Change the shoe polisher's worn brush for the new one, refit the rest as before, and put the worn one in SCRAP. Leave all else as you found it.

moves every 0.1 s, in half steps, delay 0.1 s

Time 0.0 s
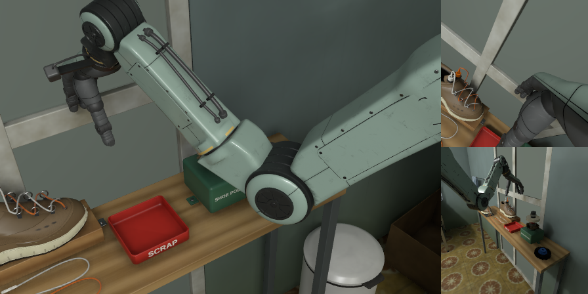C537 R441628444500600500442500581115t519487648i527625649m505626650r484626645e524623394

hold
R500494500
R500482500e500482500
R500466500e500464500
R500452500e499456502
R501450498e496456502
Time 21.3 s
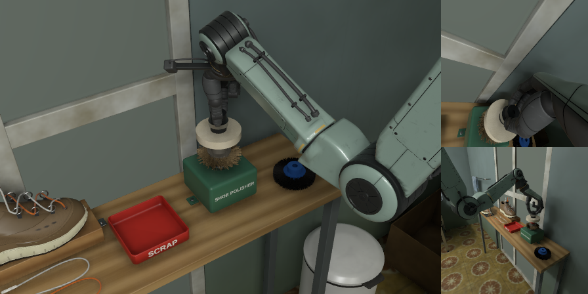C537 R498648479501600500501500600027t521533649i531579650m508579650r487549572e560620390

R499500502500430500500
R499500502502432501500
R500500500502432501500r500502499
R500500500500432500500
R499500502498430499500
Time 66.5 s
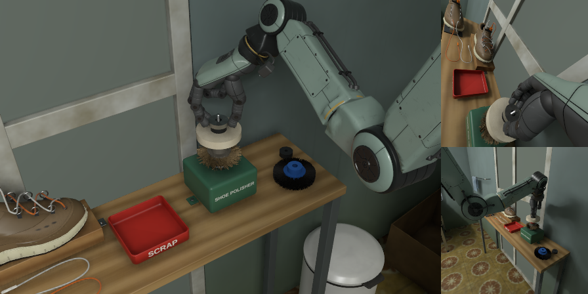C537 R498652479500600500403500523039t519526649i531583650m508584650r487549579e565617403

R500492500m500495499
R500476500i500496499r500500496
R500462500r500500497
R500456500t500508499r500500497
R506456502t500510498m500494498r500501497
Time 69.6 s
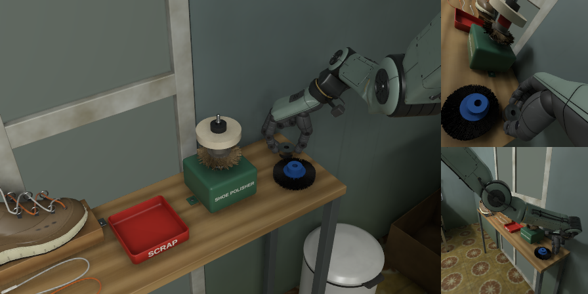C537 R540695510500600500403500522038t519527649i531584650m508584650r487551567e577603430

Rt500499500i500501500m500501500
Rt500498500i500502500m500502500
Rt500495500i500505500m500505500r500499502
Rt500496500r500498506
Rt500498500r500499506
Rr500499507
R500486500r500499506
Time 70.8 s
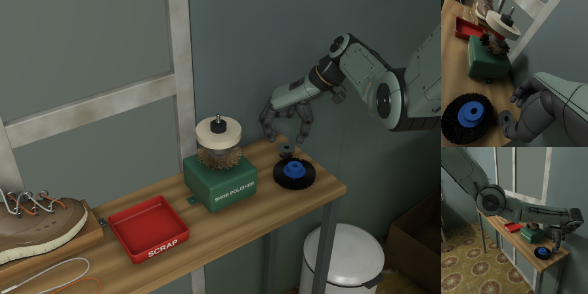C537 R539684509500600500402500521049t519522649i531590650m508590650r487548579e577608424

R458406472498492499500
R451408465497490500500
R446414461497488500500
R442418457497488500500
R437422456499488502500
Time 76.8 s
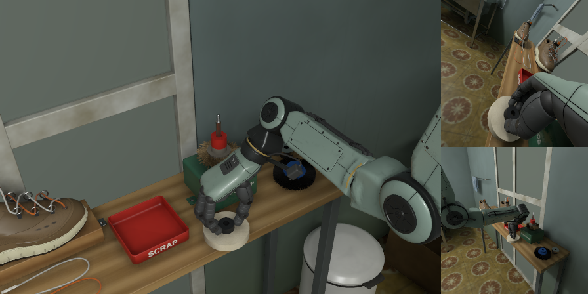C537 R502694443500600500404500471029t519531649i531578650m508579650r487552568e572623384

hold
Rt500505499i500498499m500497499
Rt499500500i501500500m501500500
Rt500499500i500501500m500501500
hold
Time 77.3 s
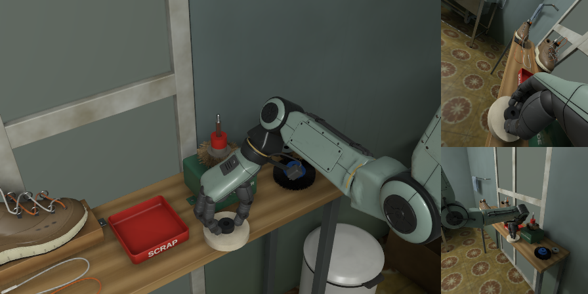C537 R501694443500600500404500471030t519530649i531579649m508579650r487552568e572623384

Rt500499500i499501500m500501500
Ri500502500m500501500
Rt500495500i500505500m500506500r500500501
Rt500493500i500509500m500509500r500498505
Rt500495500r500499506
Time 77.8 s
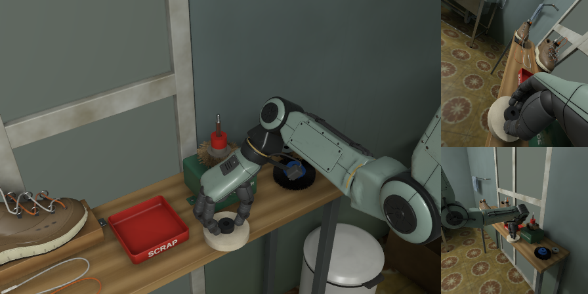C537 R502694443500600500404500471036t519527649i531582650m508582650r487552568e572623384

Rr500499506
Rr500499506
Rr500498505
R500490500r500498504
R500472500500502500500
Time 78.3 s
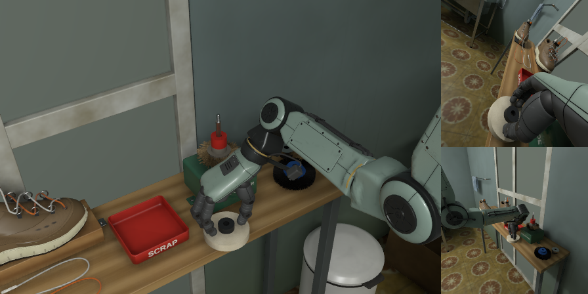C537 R502694443500600500404500471048t519522649i530589650m508590650r487549578e572623384

R500448503500510500500
R498426509500522500500
R497416516500530500500
R494418522500536500500
R492426528499538502500
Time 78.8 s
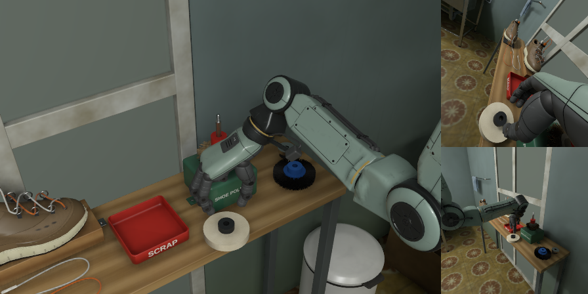C537 R501679445500600501401500485048t519522649i530589650m508590650r487548580e574624380

R492432530500538500500
R492438533500538500500
R491442535500536500500
R491444537500536500500
R492446540500538500500
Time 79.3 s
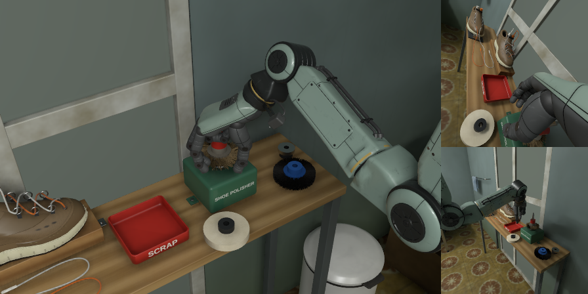C537 R499662452500600500402500518048t519522649i530589650m508590650r487548580e574624381

R492448543500538500500
R493450547500538500500
R495450551500538500500
R494450559501536498500
R499468562501536498500
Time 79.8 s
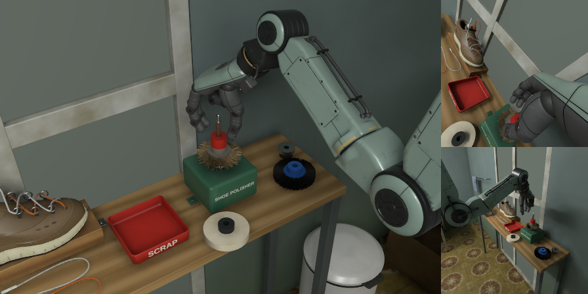C537 R497646466500600500416500555048t519522649i530589650m508590650r487548580e569622387

R505502565500534500500
R506534551500526500500
R505556525503514500500
R505570504
R501574496
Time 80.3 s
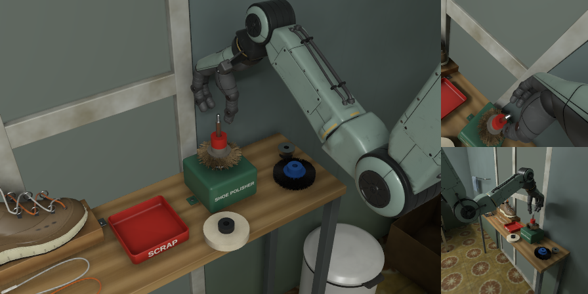C537 R498648480500600499434500575048t519522649i530589650m508590650r487548580e565620393

R500566497500500500500
R501552498
R500530500
R500512500
hold
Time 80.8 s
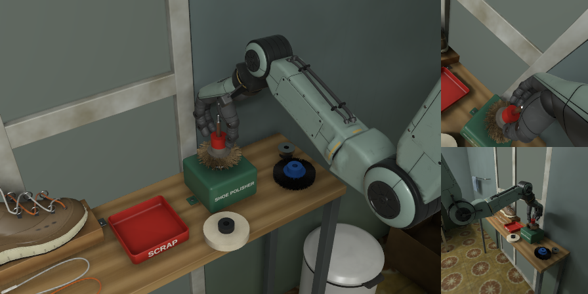C537 R498663479500600499434501575048t519522649i530589650m508590650r487548580e568622389

hold
hold
Rt500504500i500497500m500496500
Rt500506500i500496500m500495500
Rm500495500
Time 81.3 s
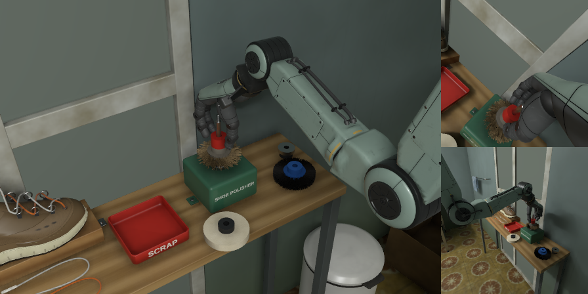C537 R498664479500600500434500575047t519523649i530588650m508589650r487548580e568622389

Rt500505500i500496500m500495500
Rt500504500i500496500m500495500
Rt500504500i500496500m500495500
Rt500505500i500496500m500495500
Rt500500499i500496500m500498500
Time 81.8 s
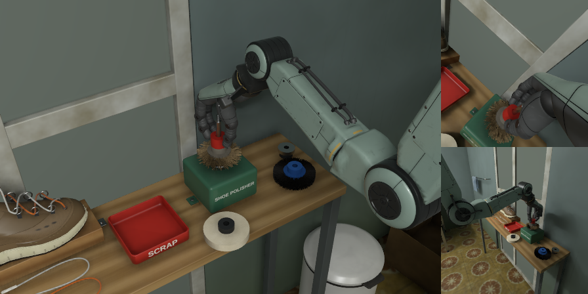C537 R498664479500600500434500575031t519531649i530581650m508580650r487548580e568622389

Rt500499500m500500499
Rt501507499i500499500m500497499
Rt501514497i500498499m500495498r500500497
Rr500500496
R500490500i499496499m500494498
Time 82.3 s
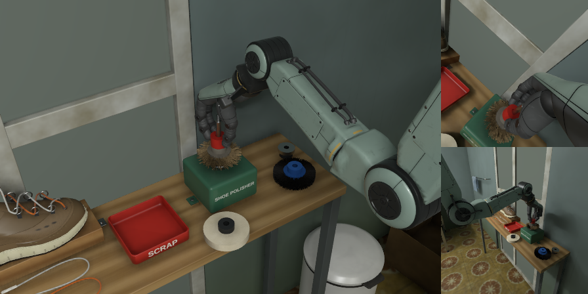C537 R498664479500600500434500575028t520532649i531580650m508579650r487548578e568622389

R500474500r500500496
R500454500i499495499m500493498
R500434500t500512498r500500497
R500420500t500513497i500494498m500492497r500501497
R500416500t501515496i499493498r500501497
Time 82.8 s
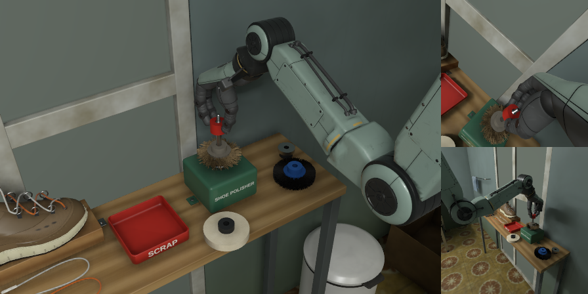C537 R498652479500600500434500575028t520533649i530580650m508579650r487548572e567621391

R500412500500506500500m499491497r500501497
R500406500500518500500i499494499r500501497
R515432489498528499500
R538480475498532499500
R551522465498536499500r499502499
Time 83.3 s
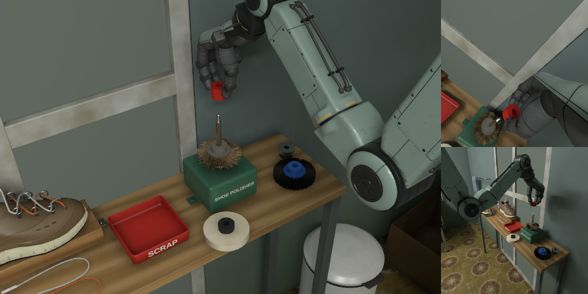C537 R500631478500600501446499584027t520533648i531580650m508579650r487550568e562619396

R547544467500536500500
R541554472500536500500
R535558478498536499500
R531556479500536497500
R528556480501536498500
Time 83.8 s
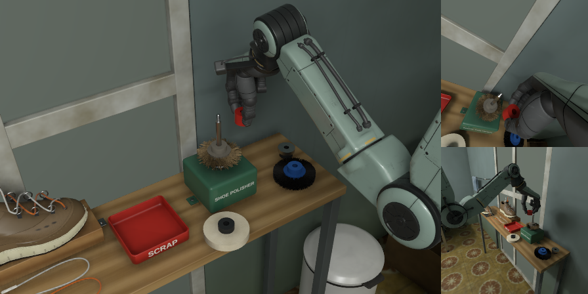C537 R512644470500600500477500597027t520533648i531580650m508579650r486552567e571623382

R528556480500536500500
R528556480500534500500
R527558481500534500500
R526560483500536500500t499514496
R524566484498536499500
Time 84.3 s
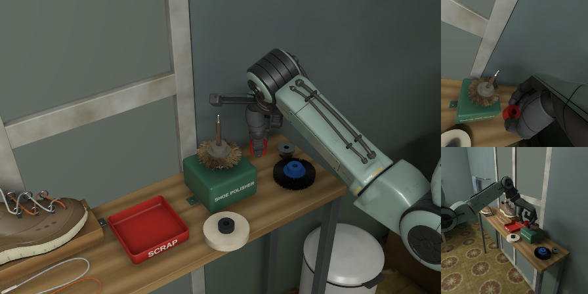C537 R519658465499600500508500600027t520533648i531580650m508579650r486552567e577625373

R523572486498536499500
R519580487500534500500
R511590491500534500500
R505590497500526500500
R500580500500514500500
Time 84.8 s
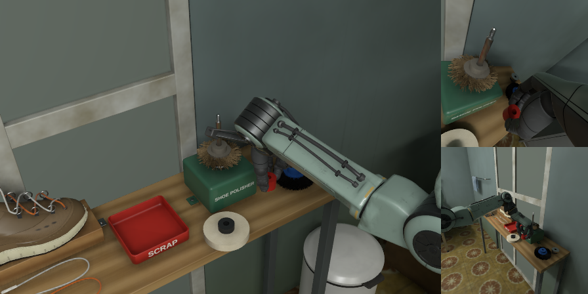C537 R525679461500600500541500591027t519533648i531579650m508579650r486552567e578625372

R501562498500506500500
R500544500
R500530500
R500524500
R500516500
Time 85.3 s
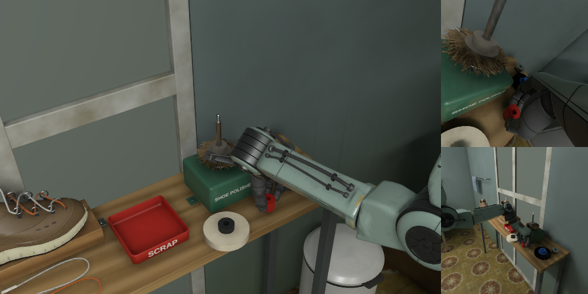C537 R525695461500600500547500588027t519533648i531579650m508579650r486552567e576625373

hold
hold
hold
hold
Rt500507498i500497499m500496498
Rt500500501i500499500m500499500
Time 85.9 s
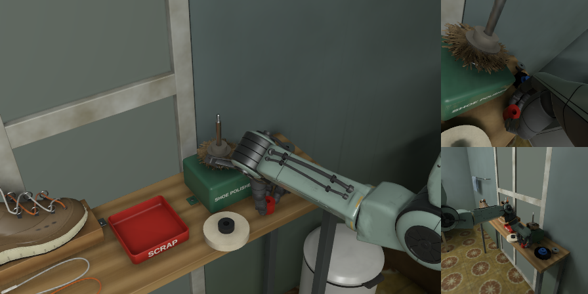C537 R525697461500600500547500588027t519533648i531579650m508579650r486552567e575625374

Rt500499500i500501500m500501500
hold
Rt500500499i500502500m500501500
Ri500502500m500502500
Rt500496500i500505500m500506500r500500501
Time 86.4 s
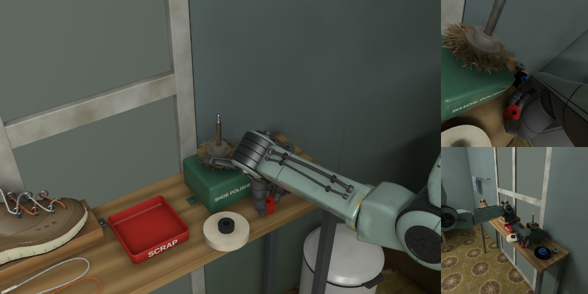C537 R525697461500600500547500588031t519530648i531581650m508580650r486552567e575625373

Rt500492500i500508500m500510500r500498505
Rm500508500r500499506
Rm500504500r501499506
Rr501499506
Rr500499505
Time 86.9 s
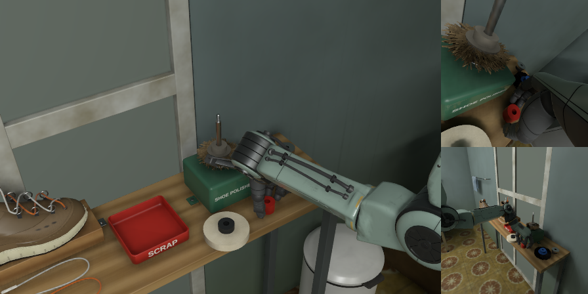C537 R525697461500600500547500588048t519523648i531589650m508590650r486550574e575625373

R500490500r500498504
R500474500
R500452500r500499502
R500430500r500500501
R500414500500498500500
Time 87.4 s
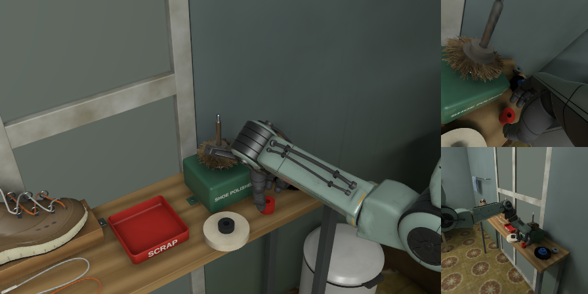C537 R525689461499600500547500588049t519522648i531589650m508590650r486548580e576625373

R500404500500492497500
R492400506500486497500
R479404519500478500500
R466412534500472500500
R452422543498468499500
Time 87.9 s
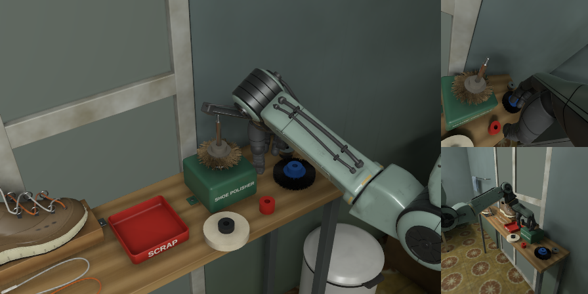C537 R522664464500600501534500594049t519522648i531589650m508590650r487548580e576625373

R442430548498468499500
R437434548500468500500
R431442546502470501500
R425452541502472501500
R438484528500480500500
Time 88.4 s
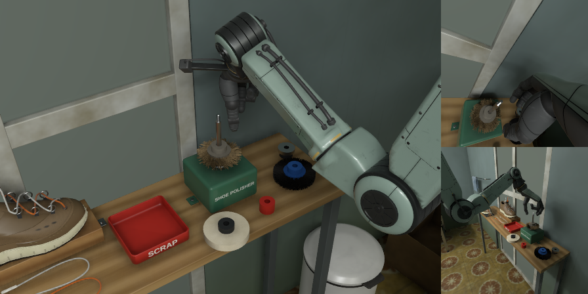C537 R505646477500600500505500600049t519522648i531589650m508590650r487548580e563622387

R465530512500490500500
R489562501500496503500
R500570497500498503500
R504568498
R503568500
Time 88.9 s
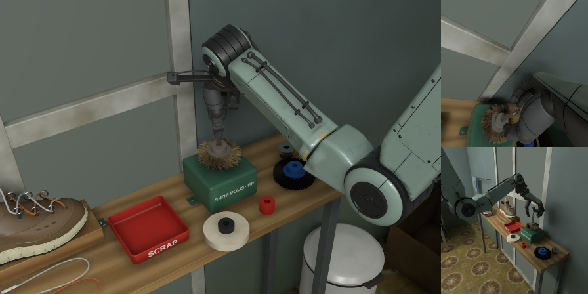C537 R498656479500600500497500600049t519522648i531589650m508590650r487548580e560620390

R500560500
R500546500
R501528498
hold
hold
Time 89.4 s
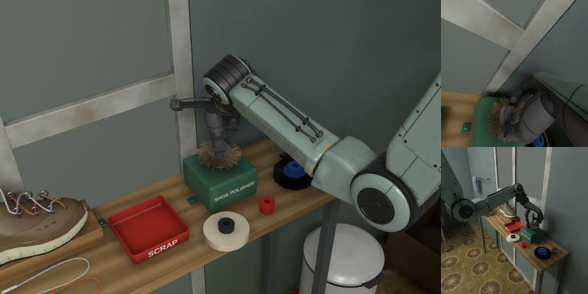C537 R498668479500600500497500600049t519522648i531589650m508590650r487548580e562621388

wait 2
Rt501503500i500497500m501496500
Rt501504500i500495500m501495500
Rt500504500m500495500
Rt500503500i500495500m500495500
Rt500503500i500495500m500495500
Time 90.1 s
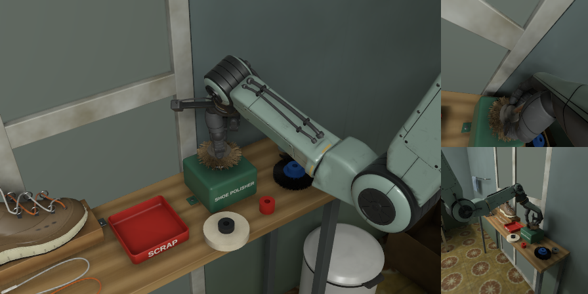C537 R498668479500600500497500600041t520526648i531585650m508585650r487548580e563621387

Rt500503500i500495500m500495500
Rt500503500i500495500m500495500
Rt500503500i500495500m500495500
Rt500500501i499500500m500500499
Rt500506499i499497499m500497498r500500499
Rt501514497i499494498m499493497r500500496
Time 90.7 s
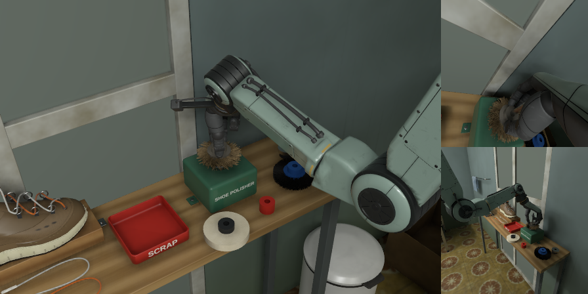C537 R498668479500600500497500600032t519528649i531579650m508579650r486548580e563621387

Rt502520495i499490498m499490497
R500490500i499491497r500500496
R500472500t501520495i499489497m500489497r500500497
R500450500r500500497
R500430500r500501497
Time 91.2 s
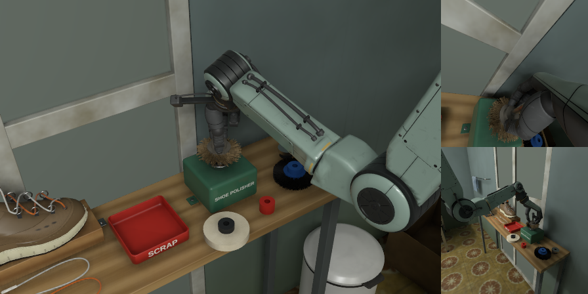C537 R498665479500600500497500600028t520531648i531577650m508578650r487548574e562621388

R500418500r500501497
R498412499
R498412499r500501497
R500412500
R498408499498498499500
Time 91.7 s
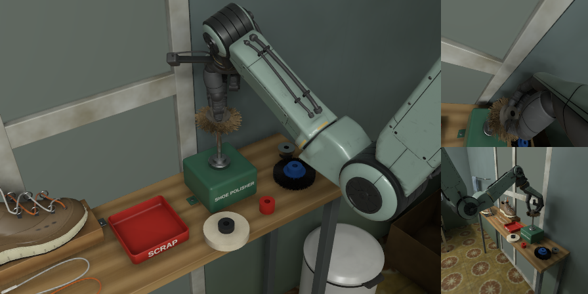C537 R498644479500600500497500600028t519531649i531577650m508578650r486550570e559620391

R495402496498492499500t502520495r500501498
R480422483500488500500
R455462461500486500500
R435508444498484499500
R432542441498482499500
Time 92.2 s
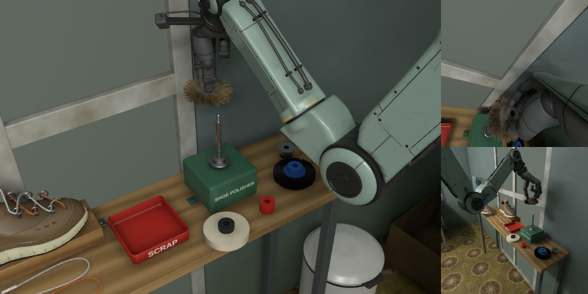C537 R491624473500600500488500599028t519531649i531577650m508578650r486551567e552616396

R438564443500480500500
R442572447502480501500
R445576450499480502500
R448580453499478502500
R449582455500478503500
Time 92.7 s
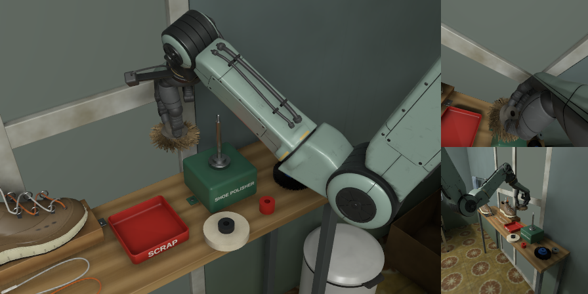C537 R475643458501600500470500595028t519531649i531577650m508578650r486551567e553619387

R451584455500480503500
R453584457499482502500
R456588459500482500500
R464592469502484501500
R474592478500486503500
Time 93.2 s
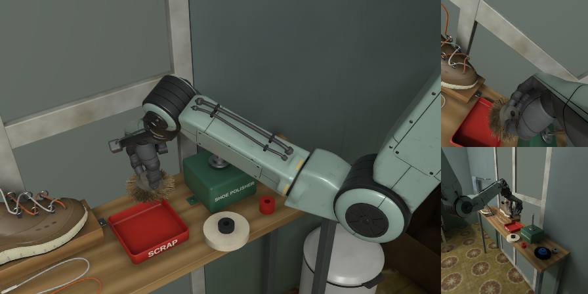C537 R462666447501600500453501588028t519531649i531577650m508578650r486551567e554620382

R486584488500490503500
R495568496500494503500
R500554500
R502546501
R502540501
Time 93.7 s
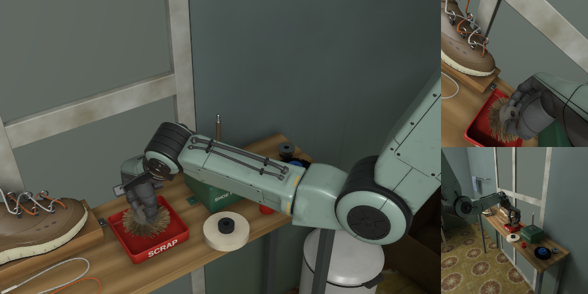C537 R459684444501600500447500585028t519531649i531577650m508578650r486551567e555620381

R502534501t503520495r500501500
R500524500
hold
R500502500
hold
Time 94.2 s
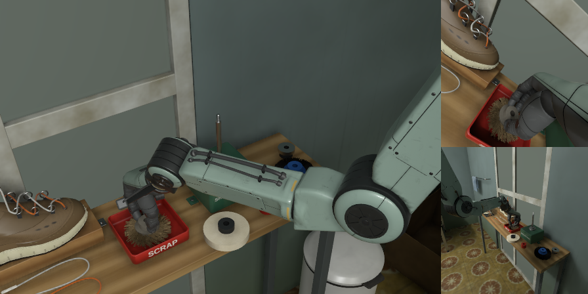C537 R459692445500600500447500585028t520530649i531577650m508577650r486552567e554620382

hold
Rt501511498i499495499m500495498
Rt499500500i500499500m500499500
Rt500499500i500501500m500501500
hold
Rt500500499i500501500m500501500
R500500500i500501500m500501500
Rt500496500i500506500m500505500r500500501
Rt500492501i500510500m500511500r500498505
